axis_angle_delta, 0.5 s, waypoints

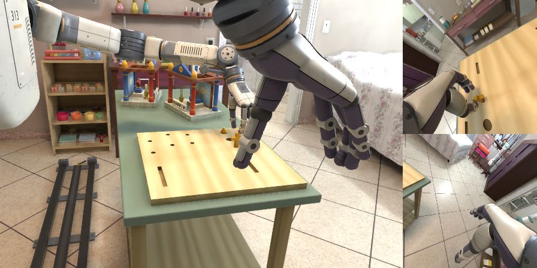R 484 -419 287, 0 0 -100, 100 0 0, 96, tips 15 -12 123, 21 106 124, 4 106 125, -13 107 122, -28 104 102. L 667 162 89, 0 0 -100, -27 96 0, 30, tips 15 -24 125, 24 -69 125, 6 -70 125, -10 -40 66, -22 -39 60. Base. Camera 294 -704 439, 26 89 -38, 96 -26 5

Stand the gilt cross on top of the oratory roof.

right position: 0.0 0.0 0.0
left position: -0.1 0.0 -3.2; rotation: 0.49 0.72 0.49 0.3; gripper: 1.0; thumb: 0.0 -1.1 0.0; index: 0.0 1.0 0.0; middle: 0.0 1.0 0.0; ring: 0.0 0.0 0.0; little: 0.0 0.0 0.0
base: 0.0 0.0 0.0
